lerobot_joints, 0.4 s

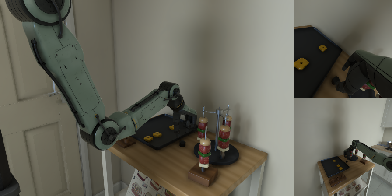R joints -1 14 93 -1 -70 1, 672 27 70, -1 -1 -100, 100 0 -1, 27, tips 20 24 149, 19 88 150, 8 53 89, -14 48 80. Torso joints 792. Base. Camera -153 -614 584, 65 69 -32, 73 -69 -1
{"j1.pos": -1.3, "j2.pos": 13.8, "j3.pos": 92.8, "j4.pos": -1.3, "j5.pos": -70.0, "j6.pos": 1.2, "grip.pos": 24, "thumb_x.pos": 19.6, "thumb_y.pos": 24.2, "thumb_z.pos": 148.8, "index_x.pos": 19.5, "index_y.pos": 88.3, "index_z.pos": 149.7, "middle_x.pos": 7.5, "middle_y.pos": 52.6, "middle_z.pos": 89.4, "ring_x.pos": -13.5, "ring_y.pos": 48.3, "ring_z.pos": 79.6, "t1.pos": 791.5, "forward.pos": 0.0, "left.pos": 0.0, "turn_left.pos": 0.0}

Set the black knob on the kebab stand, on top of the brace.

{"j1.pos": -0.9, "j2.pos": 13.5, "j3.pos": 91.6, "j4.pos": -0.5, "j5.pos": -68.3, "j6.pos": 0.7, "grip.pos": 24, "thumb_x.pos": 19.4, "thumb_y.pos": 24.0, "thumb_z.pos": 148.3, "index_x.pos": 19.3, "index_y.pos": 87.7, "index_z.pos": 149.7, "middle_x.pos": 7.4, "middle_y.pos": 52.9, "middle_z.pos": 89.6, "ring_x.pos": -13.5, "ring_y.pos": 48.2, "ring_z.pos": 80.0, "t1.pos": 791.5, "forward.pos": 0.0, "left.pos": 0.0, "turn_left.pos": 0.0}
